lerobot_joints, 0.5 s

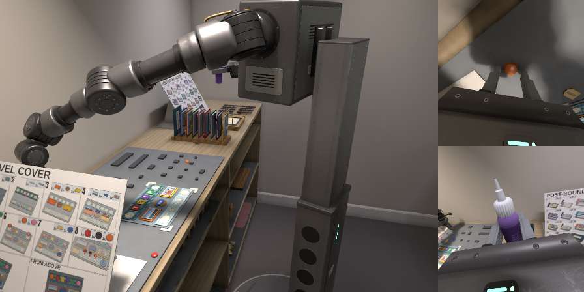R joints 42 72 -71 123 13 -13 -115, 555 -279 1215, 81 57 -14, 57 -82 0, 32. L joints 68 38 -131 24 -44 37 -106, 538 616 894, -1 0 -100, -42 -91 0, 43. Torso joints 931. Base. Camera -383 982 1467, 54 -75 -38, -81 -59 0
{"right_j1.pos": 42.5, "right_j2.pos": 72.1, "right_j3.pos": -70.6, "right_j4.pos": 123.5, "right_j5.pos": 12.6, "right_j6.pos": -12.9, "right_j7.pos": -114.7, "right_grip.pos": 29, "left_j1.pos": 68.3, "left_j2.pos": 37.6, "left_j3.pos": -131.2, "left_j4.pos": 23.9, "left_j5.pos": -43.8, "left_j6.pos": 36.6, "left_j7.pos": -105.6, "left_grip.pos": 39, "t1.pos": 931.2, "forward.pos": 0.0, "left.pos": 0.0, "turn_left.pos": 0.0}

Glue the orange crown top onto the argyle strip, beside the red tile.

{"right_j1.pos": 42.5, "right_j2.pos": 72.0, "right_j3.pos": -70.6, "right_j4.pos": 123.3, "right_j5.pos": 12.5, "right_j6.pos": -12.8, "right_j7.pos": -114.7, "right_grip.pos": 0, "left_j1.pos": 65.0, "left_j2.pos": 34.8, "left_j3.pos": -135.0, "left_j4.pos": 18.2, "left_j5.pos": -39.0, "left_j6.pos": 41.1, "left_j7.pos": -101.8, "left_grip.pos": 39, "t1.pos": 931.3, "forward.pos": 0.1, "left.pos": 0.0, "turn_left.pos": 0.0}
